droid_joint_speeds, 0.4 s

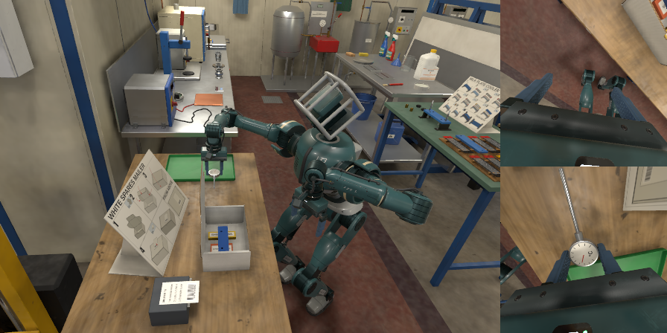R joints 105 56 -87 104 -78 102 -10, 440 -265 935, 0 0 -100, 86 -51 0, 51. L joints 133 56 -107 114 119 -98 56, 369 241 994, 0 0 -100, 0 -100 0, 110. Torso joints 249. Base. Camera 1006 744 1721, -51 -67 -55, -81 58 5

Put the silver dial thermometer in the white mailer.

[0.02, -0.81, 0.00, -0.28, 0.09, -0.09, 0.53, 0.56, 0.00, 0.00, 0.00, 0.00, 0.00, 0.00, 0.00, 0.00, 0.001, 0.000, 0.000, 0.000]
